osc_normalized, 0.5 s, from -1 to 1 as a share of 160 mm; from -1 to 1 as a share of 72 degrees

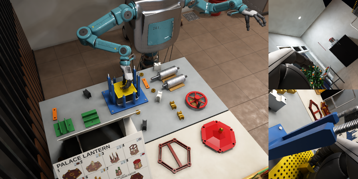R 426 -399 116, 0 -34 -94, 100 1 0, 7, tips 15 36 125, 22 58 125, 4 58 125. L 450 544 304, 70 12 -71, -70 -12 -71, 96, tips 15 12 123, 21 -106 124, 4 -106 125. Base. Camera 1356 -734 1246, -59 26 -76, 40 92 0

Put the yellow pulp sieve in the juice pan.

[-0.001, 0.002, -0.378, 0.000, 0.000, 0.000, 1.00, 0.000, 0.000, 0.000, 0.000, 0.000, 0.000, 0.000, 0.000, 0.000, 0.000, 0.000, 0.000, 0.000, 0.000, 0.000, -1.00, 0.000, 0.000, 0.000, 0.000, 0.000, 0.000, 0.000, 0.000, 0.000, 0.000, 0.000, 0.000]
